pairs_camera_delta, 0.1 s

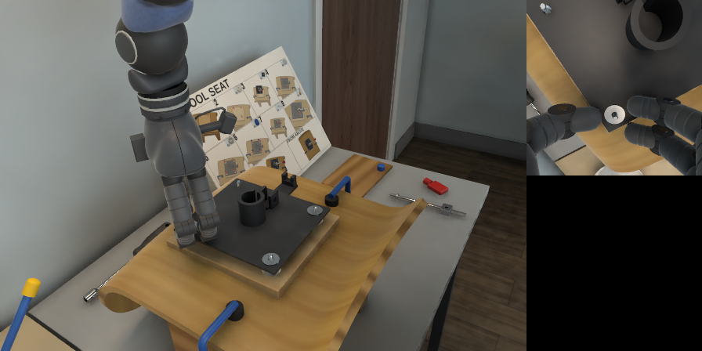R -103 70 640, 7 84 54, 37 48 -79, 23, tips 0 -24 158, 15 22 160, -15 22 160. Base. Camera 625, -7 -84 -54

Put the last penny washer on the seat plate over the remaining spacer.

position x=+0 y=-9 z=-3 grip=+1 thumb thumb_x=+0 thumb_y=+0 thumb_z=+0 index index_x=+0 index_y=+0 index_z=+0 middle middle_x=+0 middle_y=+0 middle_z=+0 | base forward=+0 left=+0 turn_left=+0.0
